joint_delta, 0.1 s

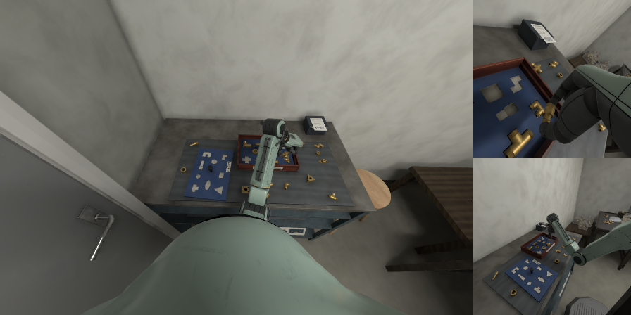R joints 18 26 104 -30 -103 38, 614 -270 906, 1 -2 -100, 33 -94 2, 23, tips 19 27 149, 20 83 150, 8 54 76, -13 51 68. Torso joints 572. Base. Camera 104 -2 1544, 60 -2 -80, -3 -100 0

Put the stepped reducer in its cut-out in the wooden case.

R464538426447477605485t501516497i502485497m500499501r500500500 B500500500
